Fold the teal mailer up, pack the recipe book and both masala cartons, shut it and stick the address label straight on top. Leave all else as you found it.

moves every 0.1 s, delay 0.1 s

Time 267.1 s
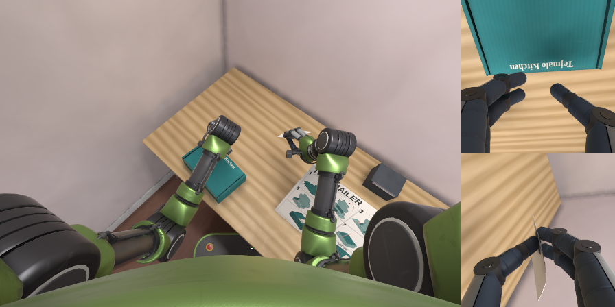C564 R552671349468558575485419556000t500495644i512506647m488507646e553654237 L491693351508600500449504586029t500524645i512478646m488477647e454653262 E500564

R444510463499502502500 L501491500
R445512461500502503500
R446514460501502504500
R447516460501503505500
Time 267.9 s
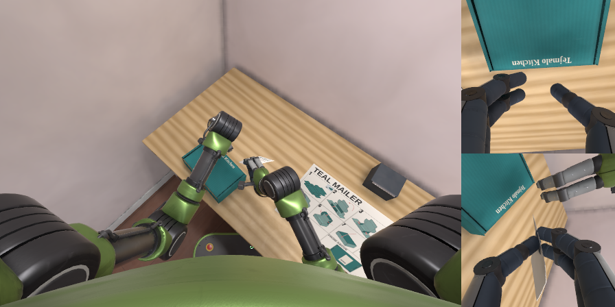C564 R515680325469555577495418557000t500495644i512506647m488507646e571648217 L492689352508600500449504586029t500524645i512478646m488477647e455652264 E500564

R442527486506505517500
R442528500507506521500
R448527519508507524500
R456525534508507525500
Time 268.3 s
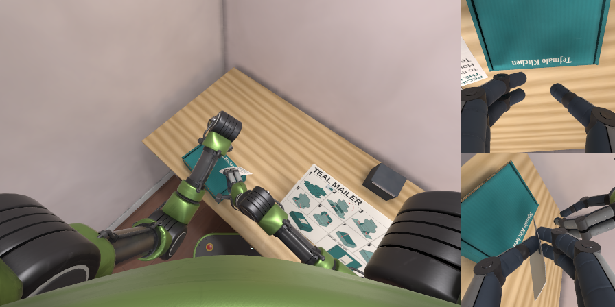C564 R496689320466545583513415551000t500495644i512506647m488507646e580648224 L492689352507600500449504586029t500524645i512478646m488477647e454652264 E500564

R466521542507505522500
R475516543505504518500
R483511536504503512500t500509496m500486493
R489507527502502507500
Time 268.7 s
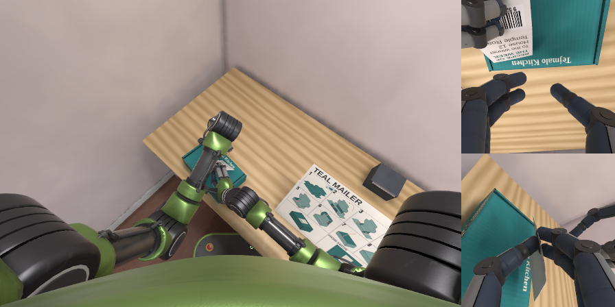C564 R483696331463529588537418543000t500495644i512506647m488507646e572652231 L492689352508600500449504586029t500524645i512478646m488477647e455652264 E500564

R494503516
hold
R499500502
hold
